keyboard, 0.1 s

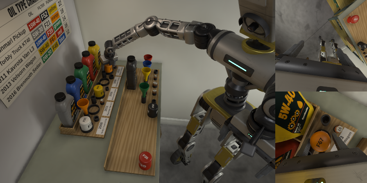R -207 756 1037, -19 94 28, 84 1 55, 72. L 277 458 232, 0 100 0, -50 0 86, 110. Base. Camera 812, 0 69 72, 100 0 0

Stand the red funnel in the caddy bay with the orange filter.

R> r4
